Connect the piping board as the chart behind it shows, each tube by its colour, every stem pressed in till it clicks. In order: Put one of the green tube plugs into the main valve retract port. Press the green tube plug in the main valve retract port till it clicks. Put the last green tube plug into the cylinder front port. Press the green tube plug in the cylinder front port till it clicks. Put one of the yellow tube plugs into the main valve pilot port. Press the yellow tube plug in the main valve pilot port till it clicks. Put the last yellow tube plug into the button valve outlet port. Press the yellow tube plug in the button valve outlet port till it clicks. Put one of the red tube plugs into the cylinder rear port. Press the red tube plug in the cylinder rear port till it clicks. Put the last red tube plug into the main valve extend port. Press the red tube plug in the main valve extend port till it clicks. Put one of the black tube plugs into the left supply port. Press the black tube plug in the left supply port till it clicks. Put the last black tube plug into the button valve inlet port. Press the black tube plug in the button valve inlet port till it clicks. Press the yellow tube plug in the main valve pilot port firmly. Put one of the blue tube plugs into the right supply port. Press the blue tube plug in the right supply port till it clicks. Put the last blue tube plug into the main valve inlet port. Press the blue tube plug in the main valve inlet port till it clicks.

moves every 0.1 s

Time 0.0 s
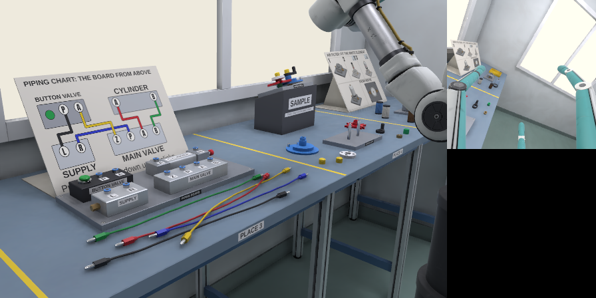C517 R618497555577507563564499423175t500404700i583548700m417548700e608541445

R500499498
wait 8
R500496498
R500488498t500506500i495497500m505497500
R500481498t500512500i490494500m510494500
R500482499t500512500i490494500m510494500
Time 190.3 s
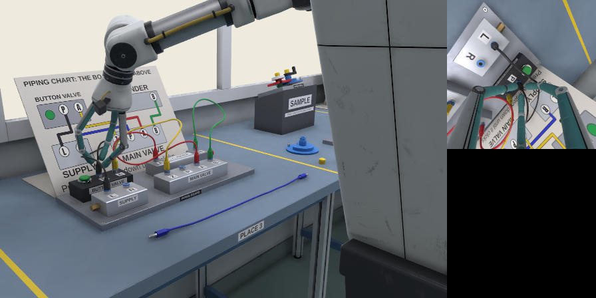C517 R429574474469593520423463551019t500484700i514508699m486508700e538479438

hold
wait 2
Rt500506500i496498500m504498500
hold
Rt500506500i496498500m504498500
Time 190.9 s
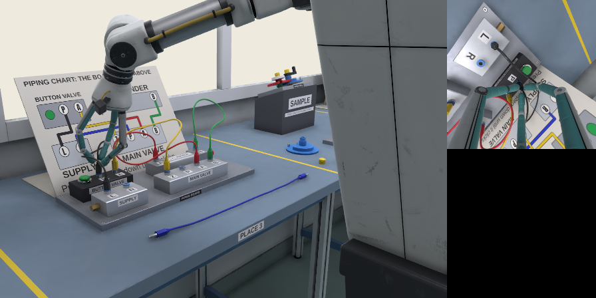C517 R429574474469593520423463551013t500488700i512507699m488507699e538479438

Rt500506500i496498500m504498500
Rt500506500i496498500m504498500
Rt500505500i496498500m504498500
R500501498t500501500i496497500m504497500
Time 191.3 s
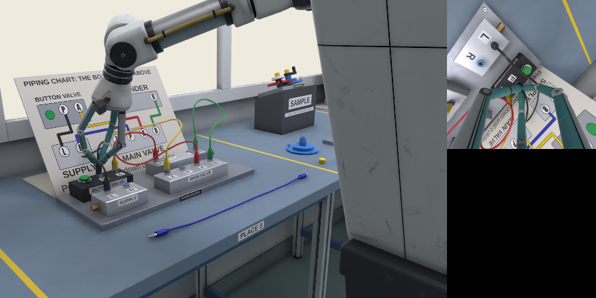C517 R429574474469593520423463551002t500495700i507505700m493505700e538479438

R500505498i495497500m505497500
R500508498t500505498i496497498m504497498
R500510498t500511496i490494495m511494495
R501512499
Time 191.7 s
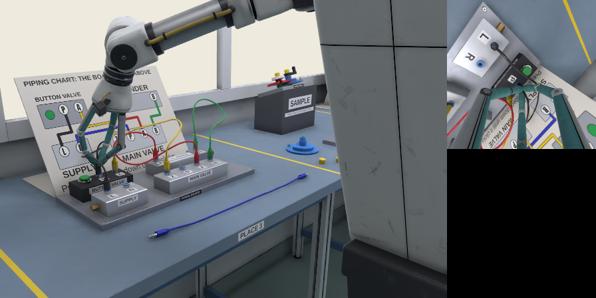C517 R429575473468593521423462551001t500497699i507506700m493505700e537480438

R501512499
R500512499
R500513499
R500513499
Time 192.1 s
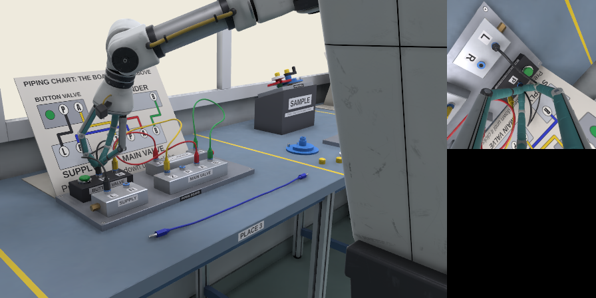C517 R429575473468592521423462551000t500500698i507504699m492505700e537481437

R500513499
R500514499t500507498i488493496m513492495
R501514499499500498500t500508498i486492495m515491494
R501514498t500509497i485491494m516490493
R501515498t500509497i483490494m518489492
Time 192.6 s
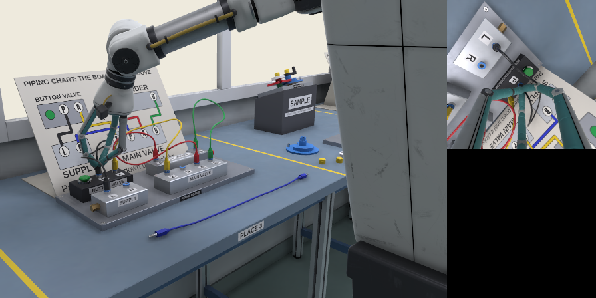C517 R429576473468592521423462551000t500501698i507505699m492505700e537481438

R501515498t500510496i482489493m519488491
Rt500511496i481488493m521487491
R502516498t500512495i479487491m522486489
Rt500513495i478486491m523485489
R502516497
hold
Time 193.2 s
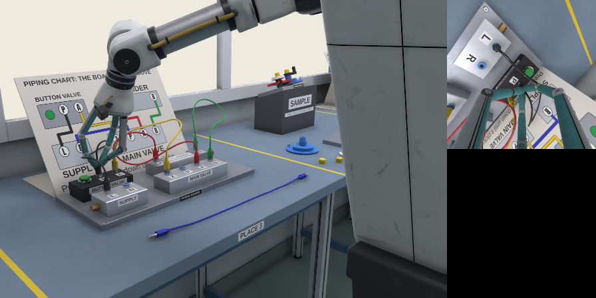C517 R430576473468592521423461551001t500502697i507506699m492506700e538481438

R503516497
R502516498499500498500
R502516498
R503517498
